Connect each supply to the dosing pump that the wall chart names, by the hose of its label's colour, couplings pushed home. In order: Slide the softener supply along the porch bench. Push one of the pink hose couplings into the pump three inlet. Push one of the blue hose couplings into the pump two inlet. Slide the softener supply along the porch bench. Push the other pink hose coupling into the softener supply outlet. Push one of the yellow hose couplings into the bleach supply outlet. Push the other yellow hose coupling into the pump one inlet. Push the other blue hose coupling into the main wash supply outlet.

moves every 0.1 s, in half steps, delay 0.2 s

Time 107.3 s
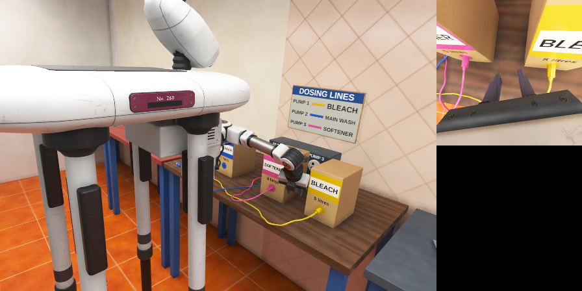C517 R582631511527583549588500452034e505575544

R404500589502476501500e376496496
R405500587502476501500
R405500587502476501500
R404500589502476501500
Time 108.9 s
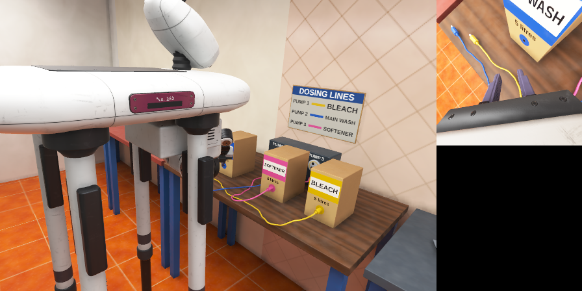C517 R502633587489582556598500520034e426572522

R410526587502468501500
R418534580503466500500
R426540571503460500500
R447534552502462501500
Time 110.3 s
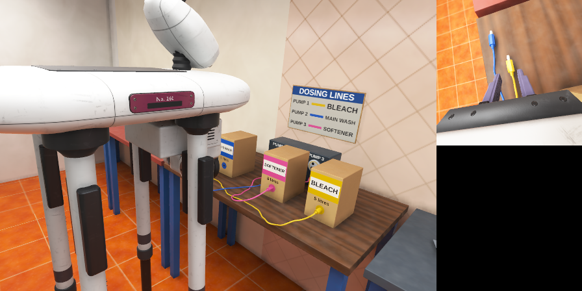C517 R473644615463581546578500563034e430581526

R484540526
R488536521500498500500
R491528514
R495516506
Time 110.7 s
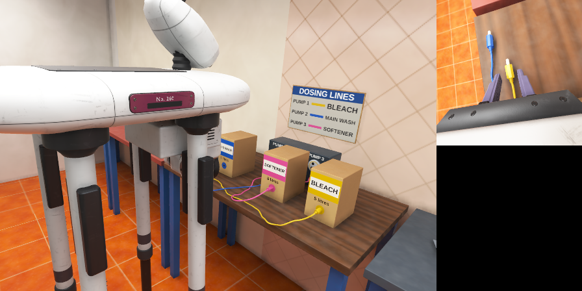C517 R470651619462581545576500564034e432584528

R497508503
R499504502
hold
hold
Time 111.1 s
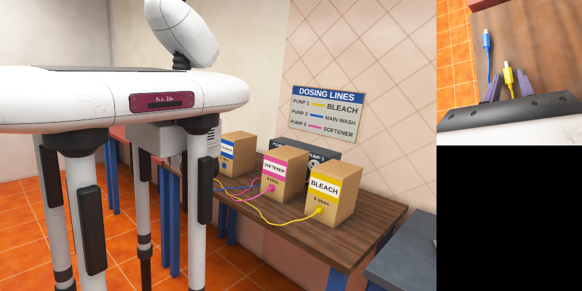C517 R469655621462581545576500565034e433587529

R500500500500500500466
hold
hold
hold
hold
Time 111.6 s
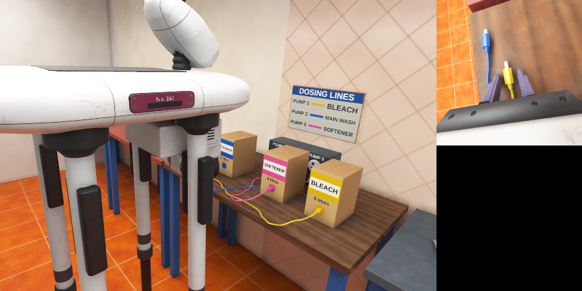C517 R469655621462581545576500565025e433587529

hold
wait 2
R503482497
R508460494500502500500
R525434479500514500500
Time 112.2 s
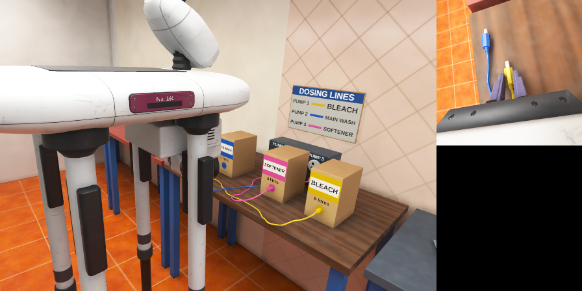C517 R469655621462581545576500565016e433587529

R547422461500528500500
R574434442499538502500
R590456429499542502500e481464482
R600474422500542500500e487474487
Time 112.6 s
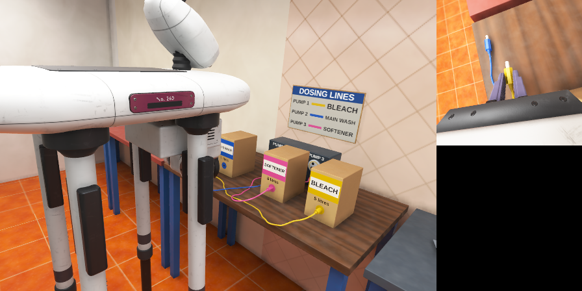C517 R474643617467581549582500557016e430580526

R602480420500542500500e495480493
R604480420499542502500e506480502
R604476420497542500500
R608478423498542499500
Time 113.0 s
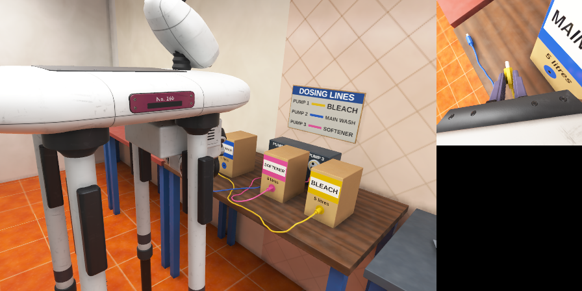C517 R494635601483580557596500529016e427574523

R611482431498542499500
R619488463500546500500
R626496498500548500500
R625500533498546499500
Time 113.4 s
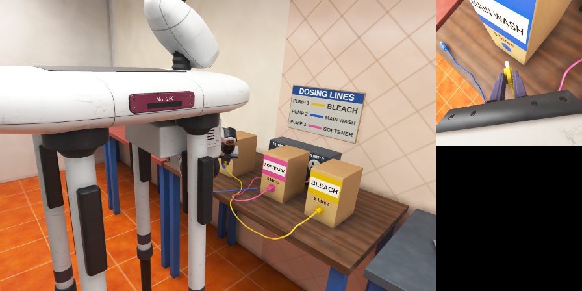C517 R520630584503581559600500495016e433571528

R620500555498544499500
R616506567501542498500
R612516569501540498500
R609530569501540498500e583524535
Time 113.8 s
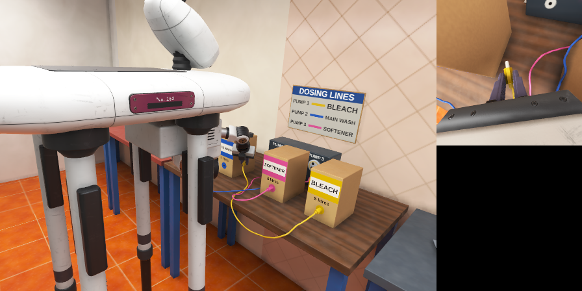C517 R543630589520581555594500466016e444572535

R603540567501538498500e584534530
R596544563501536498500e581542525
R582544557500532497500
R560534544501524498500
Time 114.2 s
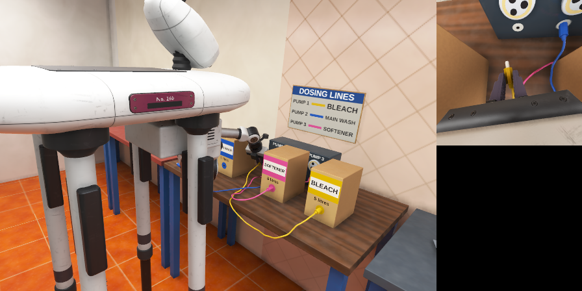C517 R566635603535581547580501440016e462578543

R536520529501516498500
R514508514
R503502505500502500500
hold
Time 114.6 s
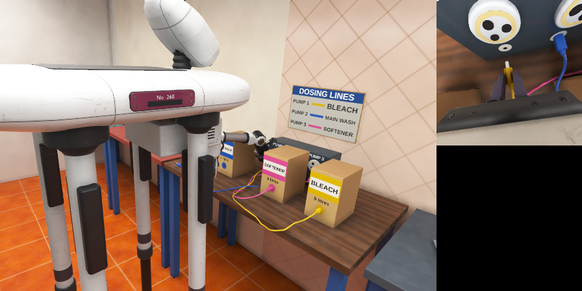C517 R580643612544581540568500426016e475585546

hold
R499500502
hold
R503500503
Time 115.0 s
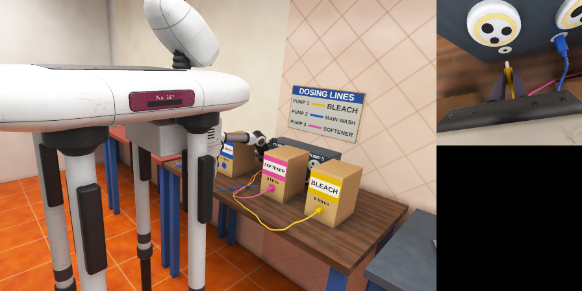C517 R580643613544581540567500426016e476585546

R506502505
R514502509
R515502513501498498500
R517500514
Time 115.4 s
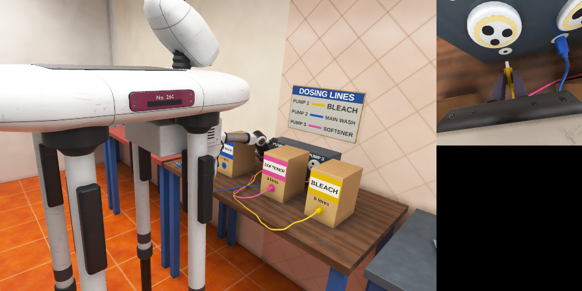C517 R581643614544581540567500426016e477586546

R517500514
R517498514
R514500514
R514500514501500498500
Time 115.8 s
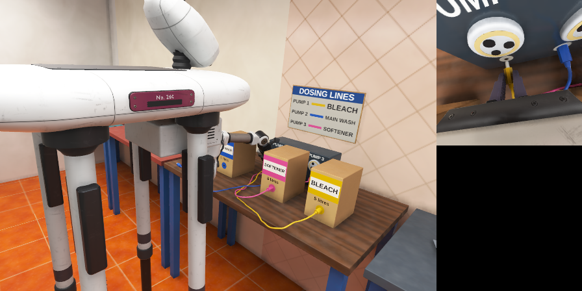C517 R585643617544580540567500426016e482586546

R517502514503500497500
R519502518
R517502517504500495500
R517502517
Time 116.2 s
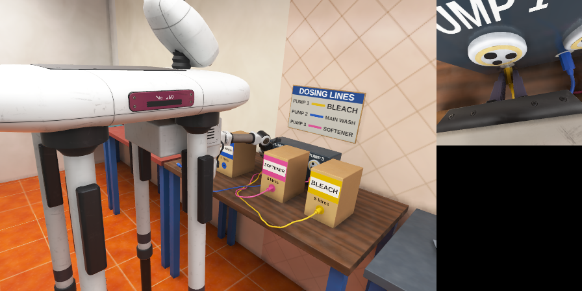C517 R588644619545580541567500426016e486587546

hold
R505500504503500500500
R498498499500500503500
R497498497
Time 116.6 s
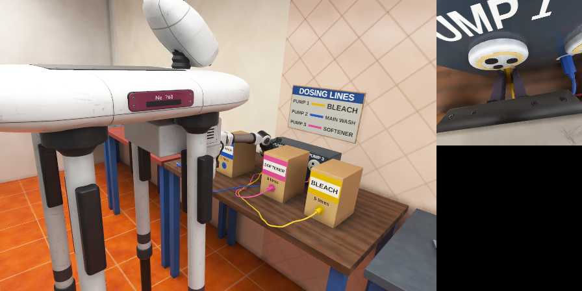C517 R588644620545580541567500426016e488587546

R497498497
hold
hold
R497498497500500500518
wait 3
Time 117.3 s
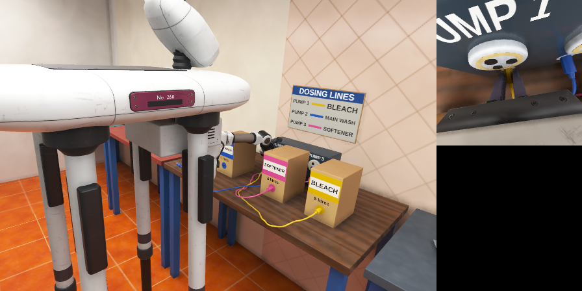C517 R588644620544580541567500426016e488587546

hold
hold
R495498496
R489490488
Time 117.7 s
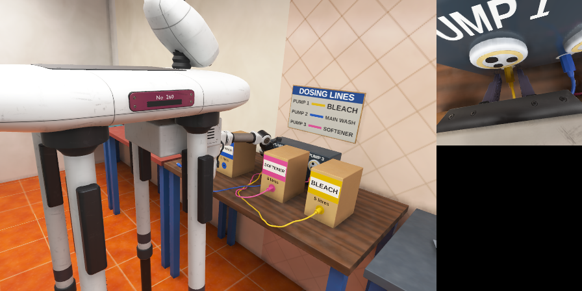C517 R588643620544580541567500426034e487587546

R473480476498492499500
R452474461497480500500
R434472445497472500500
R419472431497468500500
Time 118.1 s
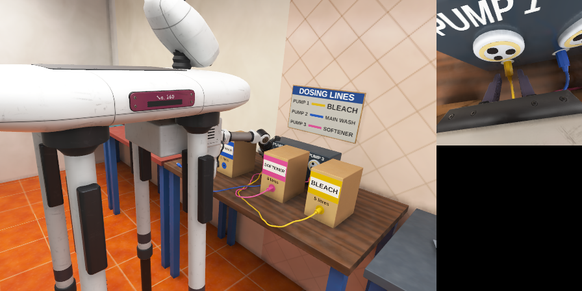C517 R584640616543580542570500429034e483585546

R407476424497466500500
R399480422497468500500
R392486427496470499500
R386490437496470499500
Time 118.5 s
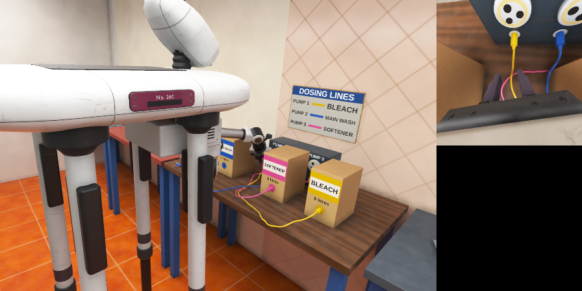C517 R566634601532581549585499447034e465577544

R380494451497470500500
R375496460499470502500e411482450
R371496474499468502500e414478444
R368496490499468502500e420484442
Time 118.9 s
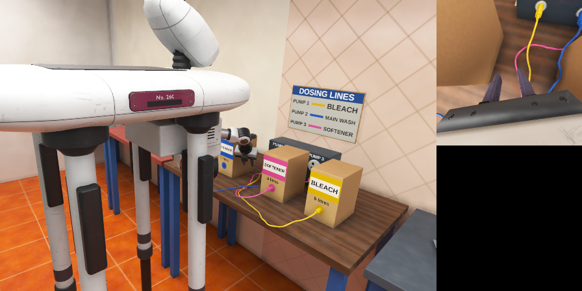C517 R542632589522581554594497466034e445573536

R367498510497468500500
R371500528497470500500
R376502543499470502500
R380504554500472503500
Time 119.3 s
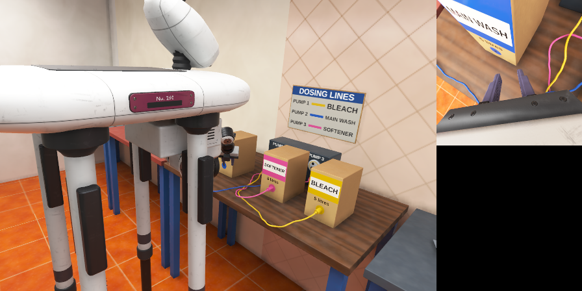C517 R515631588509582557599497489034e428571524

R381508560499472502500
R382508561499470502500
R385508561499470502500e487498484
R385512561500470503500
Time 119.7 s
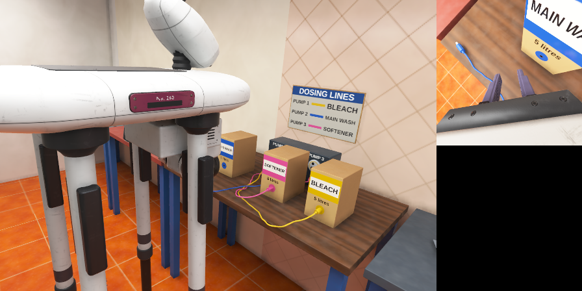C517 R489633600497582557600498509034e419571515

R390518565500468503500
R396524573502466501500
R409532576502464501500
R424538570499460502500
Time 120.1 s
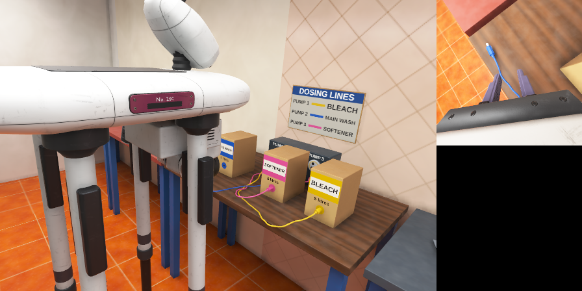C517 R465636613483583554595499532034e417573513

R447534552499464502500
R473520527502472501500
R492510509502484501500
R500502503
